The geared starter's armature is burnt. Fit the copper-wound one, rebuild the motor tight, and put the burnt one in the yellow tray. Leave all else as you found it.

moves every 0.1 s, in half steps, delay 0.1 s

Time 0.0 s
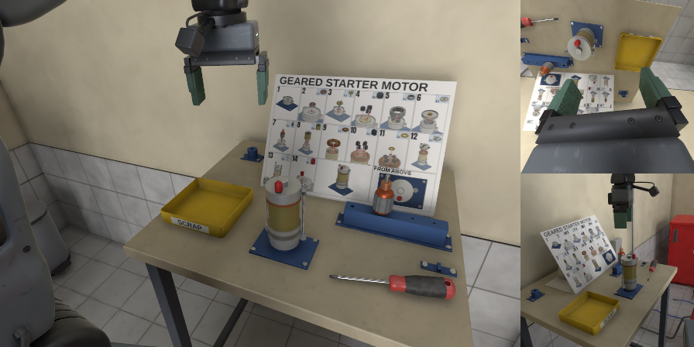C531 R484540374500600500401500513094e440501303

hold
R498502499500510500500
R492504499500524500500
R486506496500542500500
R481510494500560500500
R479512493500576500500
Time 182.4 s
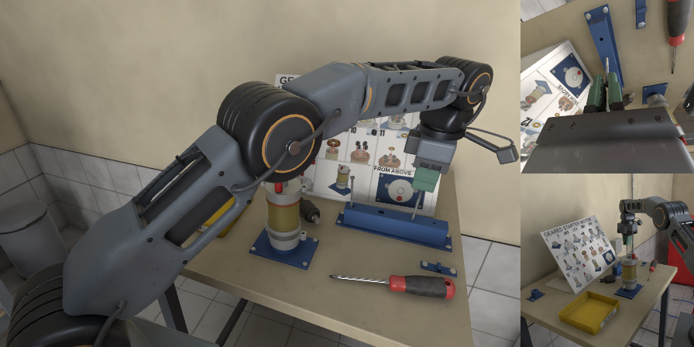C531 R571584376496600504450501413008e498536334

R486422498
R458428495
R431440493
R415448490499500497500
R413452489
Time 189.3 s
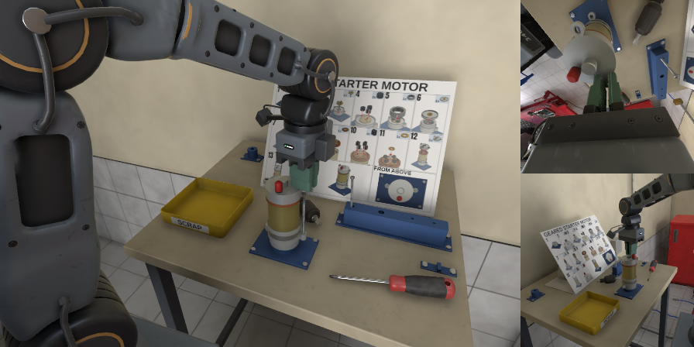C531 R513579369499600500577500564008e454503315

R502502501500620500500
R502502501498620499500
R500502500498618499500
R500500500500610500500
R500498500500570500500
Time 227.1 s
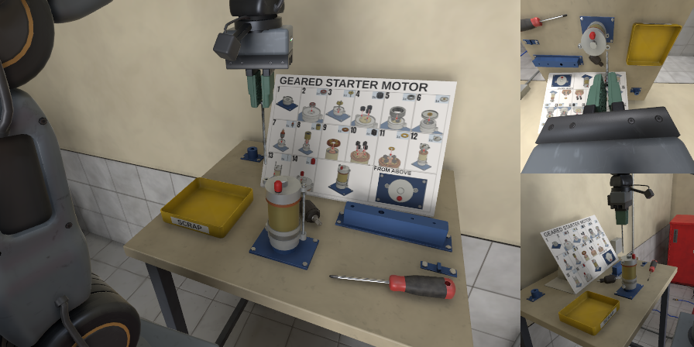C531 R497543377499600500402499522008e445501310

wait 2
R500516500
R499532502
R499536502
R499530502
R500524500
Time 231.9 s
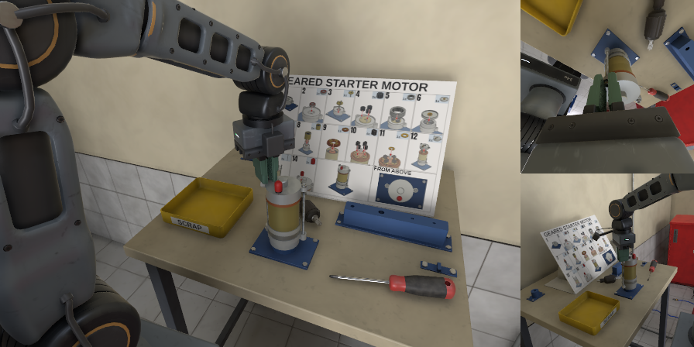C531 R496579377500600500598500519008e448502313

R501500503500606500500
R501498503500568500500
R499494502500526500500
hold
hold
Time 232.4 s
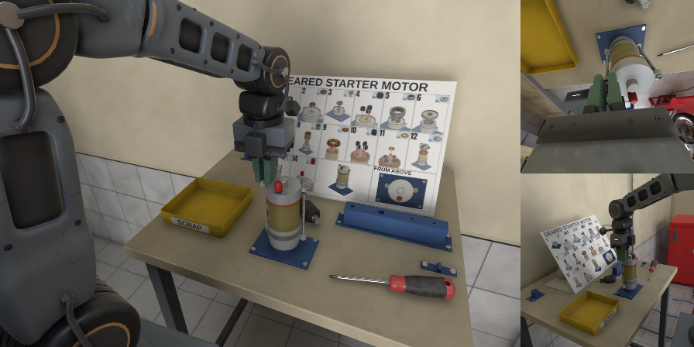C531 R496579377499600500591501459008e448502313

hold
R499494502500500500510
R499494502500500500509
hold
hold
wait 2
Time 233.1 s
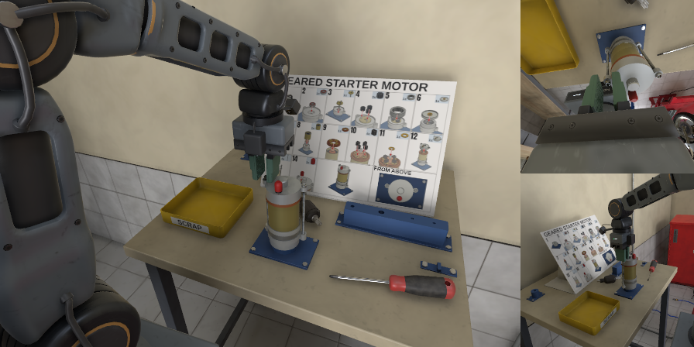C531 R496578377499600500591500459017e448502313

R500500500500474500500
R500500500500426500500
R500500500502392501500
R500500500502380501500
R501500498500380500500
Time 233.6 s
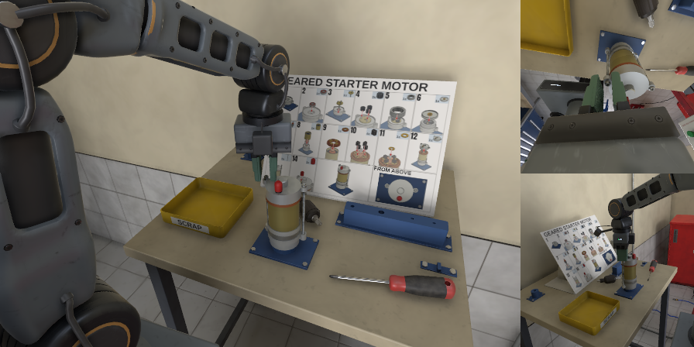C531 R496578377499600500599501515017e448502312

R501500498500378500500
R500502500500378500500
R500502500500380500500
R500500500500380500500
R500500500500378500500
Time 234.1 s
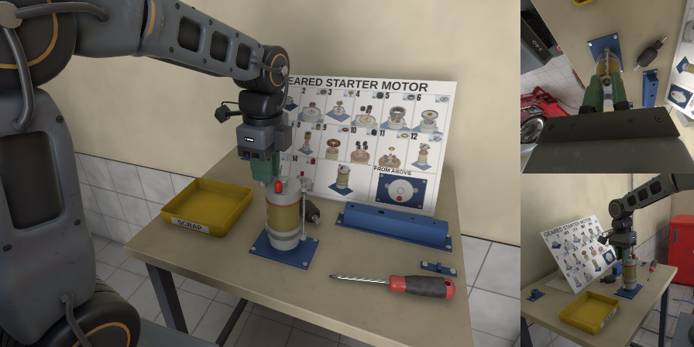C531 R496578377500600500529500596017e448502312

R500500500500378500500
R500500500499380502500
R500500500499380502500
R502500501500380500500
R500500500500378500500
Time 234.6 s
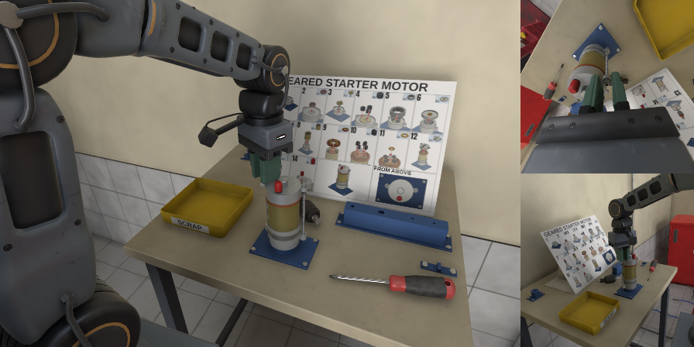C531 R496578377499600500427500568017e448502313

R500502500500378500500
R500502500502378501500
R500500500502380501500
R500500500500380500500
R500500500500380500500
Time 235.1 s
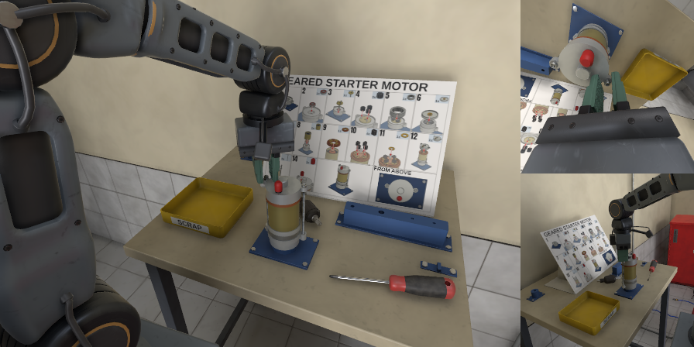C531 R496578377499600500407499463017e448502313

R500500500500378500500
R500500500500378500500
R500500500500380500500
R500500500500380500500
R500500500500380500500
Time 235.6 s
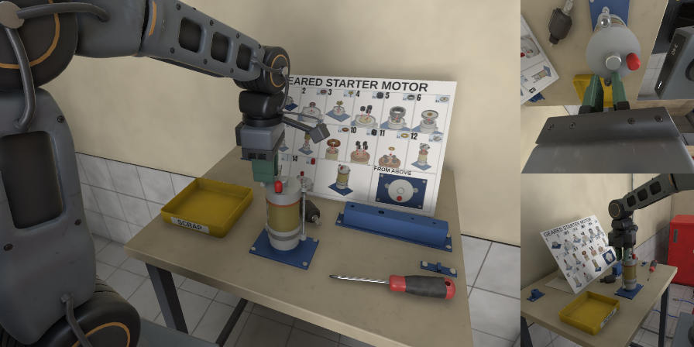C531 R496578377499600500493500400017e448502313

R500500500502378501500
R500502500502406501500
R501500498500454500500
R500500500
hold
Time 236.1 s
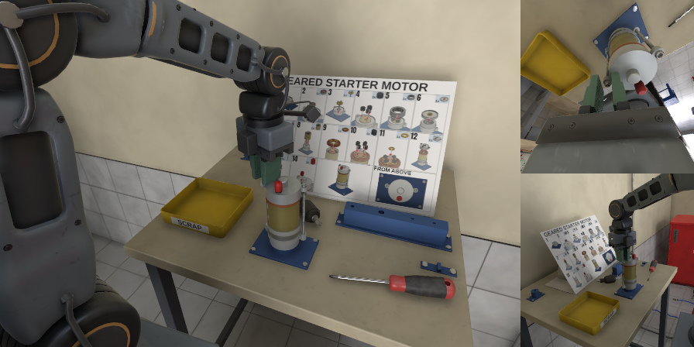C531 R496579377499600500564500423017e448502313

hold
R500500500500500500483
hold
hold
hold
hold
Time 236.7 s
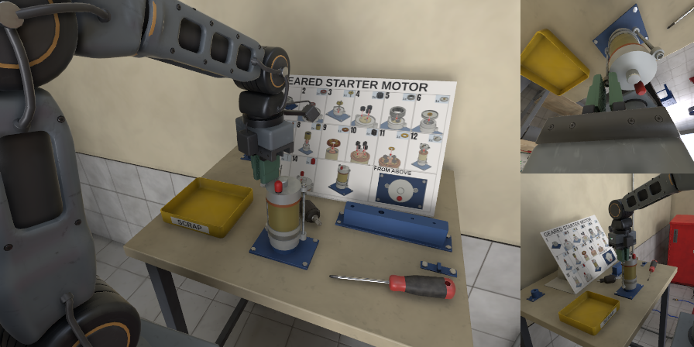C531 R496579377499600500564500423008e448502313

hold
R500500500500526500500
R500500500500574500500
R500500500500610500500
R499500502500620500500
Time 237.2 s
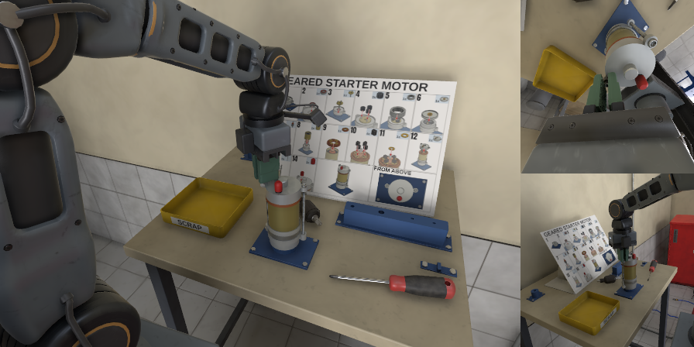C531 R496579376499600500522500403008e448502313

R499500502500620500500
R499500502500620500500
R499500502500620500500
R499500502500622500500
R499500502498622499500
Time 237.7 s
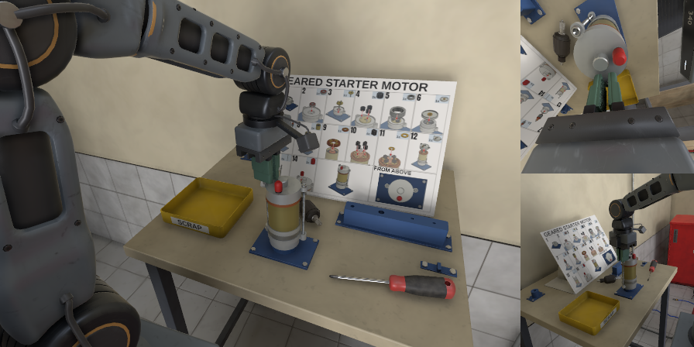C531 R496579376499600500422500437008e448502313

R499500502498620499500
R499500502500620500500
R499500502500622500500
R499500502500622500500
R499500502500620500500
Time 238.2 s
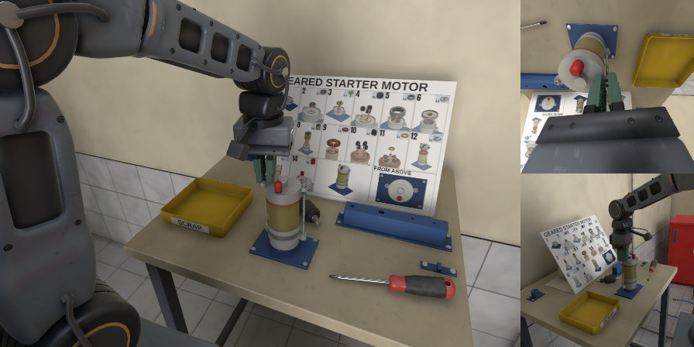C531 R496579376499600500410499543008e448502313

R499500502500620500500
R499500502500622500500
R499500502501622498500
R499500502500620500500
R499500502500620500500
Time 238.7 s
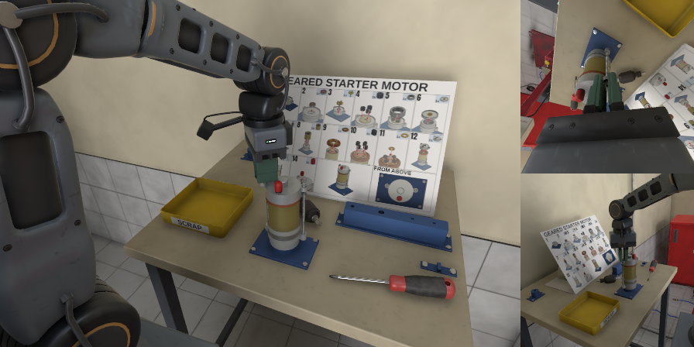C531 R496579376499600500499500600008e448502313

R500500500500622500500
R500500500500622500500
R500500500498620499500
R500500500498620499500
R500500500500622500500
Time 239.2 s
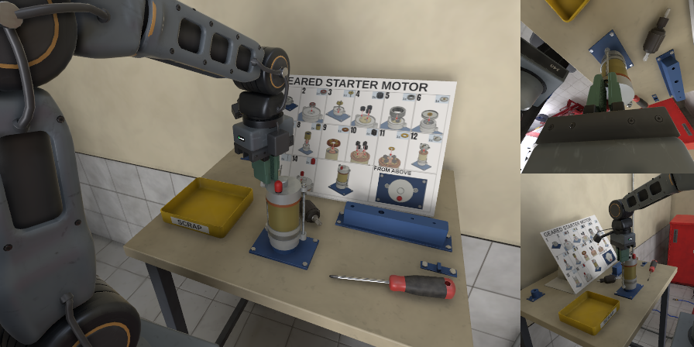C531 R496579377500600500590500544008e448502313

R500500500500620500500
R500500500500620500500
R500500500500594500500
R500500500500546500500
R500500500500512500500
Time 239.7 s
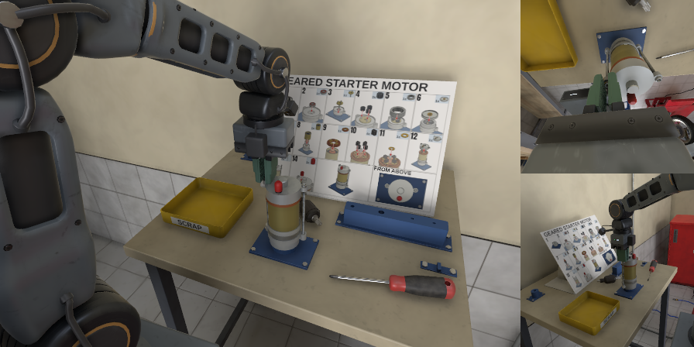C531 R496579377499600500591501460008e448502313

hold
hold
R500500500500500500510
R500500500500500500509
hold
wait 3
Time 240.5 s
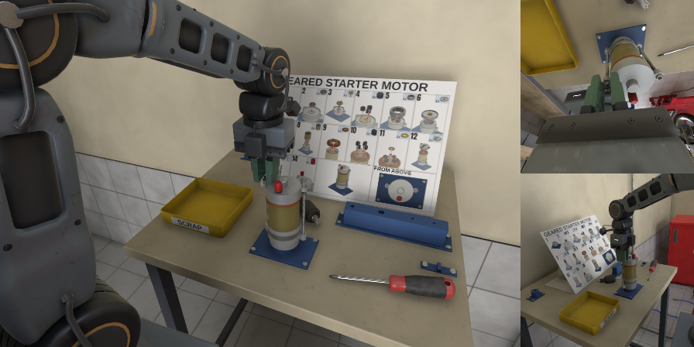C531 R496579377499600500591501459017e448502313

R500500500500474500500
R500500500500426500500
R500500500500392500500
R500500500500380500500
R500500500500378500500
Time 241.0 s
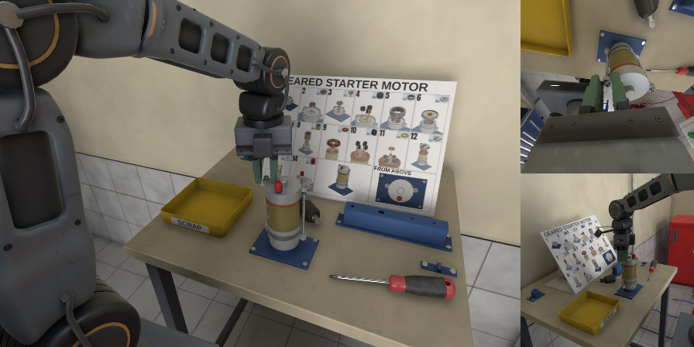C531 R496579377499600500599501515017e448502313

R500498500500380500500
R500498500500380500500
R500500500500380500500
R500500500499378502500
R500500500499378502500
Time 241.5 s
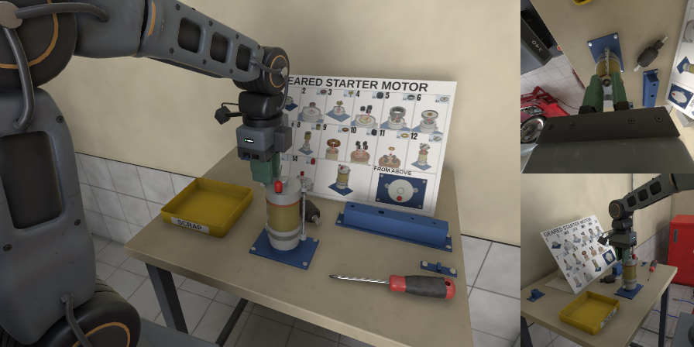C531 R496579377500600500529500596017e448502313

R500500500502380501500
R500500500502380501500
R500500500500380500500
R500500500500378500500
R500500500500378500500
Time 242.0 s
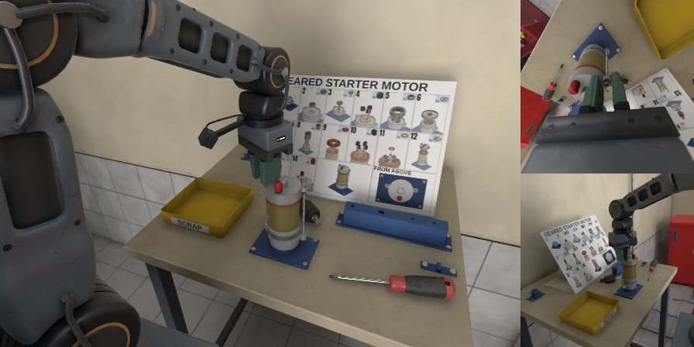C531 R496579377499600500426499568017e448502313

R500500500500380500500
R500500500500380500500
R500500500500380500500
R500500500500380500500
R500500500500378500500
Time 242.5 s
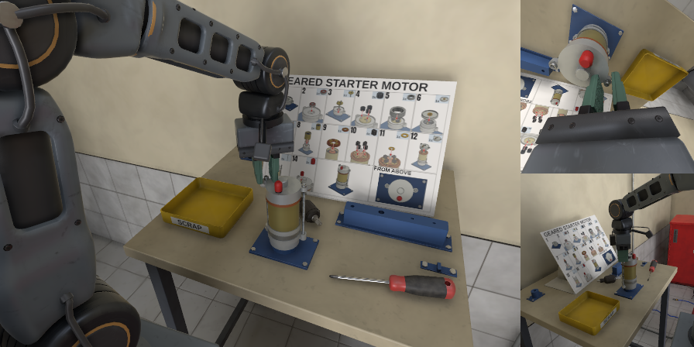C531 R496579377499600500407499463017e448502313

R500500500500378500500
R500500500500380500500
R500500500500380500500
R500500500502378501500
R500500500502378501500
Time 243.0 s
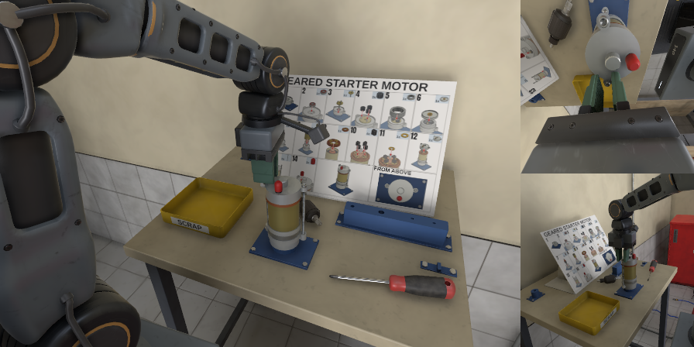C531 R496579377500600500493500400017e448502313

R500498500500380500500
R500498500500406500500
R500500500500454500500
hold
hold
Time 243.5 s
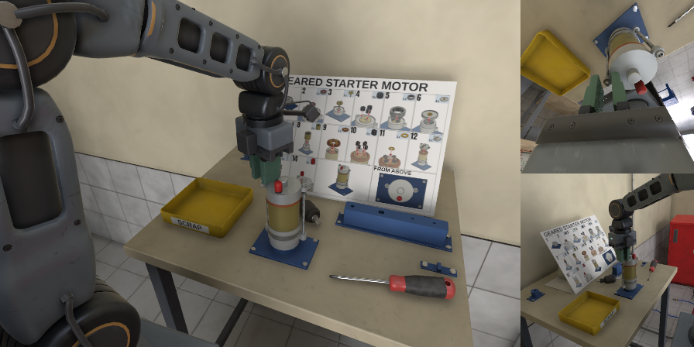C531 R496579377499600500564500423017e448502313

hold
R502500501500500500483
hold
R500500500
hold
hold
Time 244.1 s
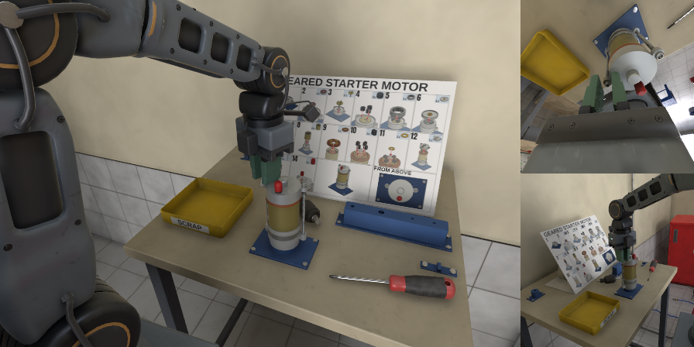C531 R496579377500600500564500423010e448502313

hold
hold
hold
R500500500500526500500
R500500500500574500500
R499500502500608500500
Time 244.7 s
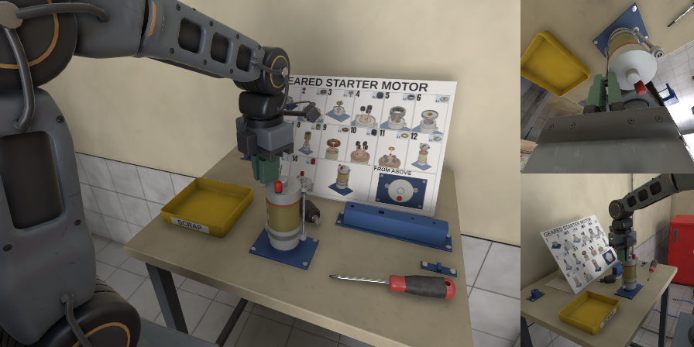C531 R496579376500600500552500415008e448502313

R499500502500620500500
R499500502500622500500
R499500502500620500500
R499500502500620500500
R499500502500620500500
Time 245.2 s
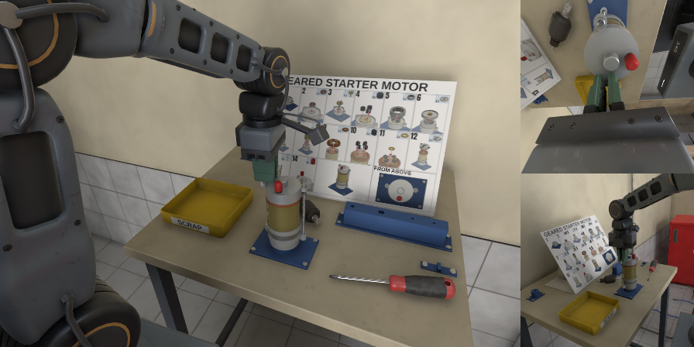C531 R496579376499600500447500415008e448502313

R499500502500622500500
R499500502500622500500
R499500502500620500500
R499500502500620500500
R499500502500620500500
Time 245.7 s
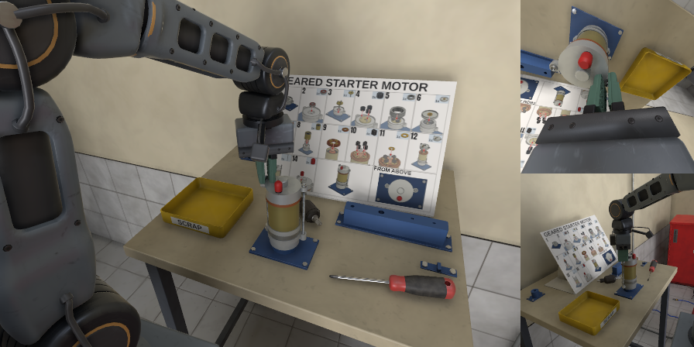C531 R496579376500600500401500510008e448502313

R499500502500622500500
R499500502500622500500
R499500502500622500500
R499500502500620500500
R499500502500620500500
